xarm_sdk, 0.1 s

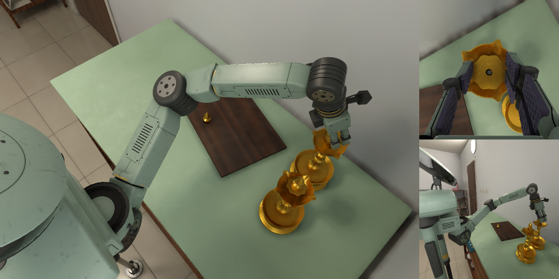R 799 -213 250, 37 -21 -91, -50 -87 0, 43. Base. Camera 278 -312 901, 34 40 -85, 75 -66 -1
arm.set_servo_cartesian([799.0, -213.2, 249.7, -180.0, -25.1, -29.7])
arm.set_gripper_position(308)
base.move(0.0, 0.0, 0.0)

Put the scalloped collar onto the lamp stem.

arm.set_servo_cartesian([799.0, -213.2, 236.7, -180.0, -25.1, -29.7])
arm.set_gripper_position(242)
base.move(-0.2, 0.1, 0.0)
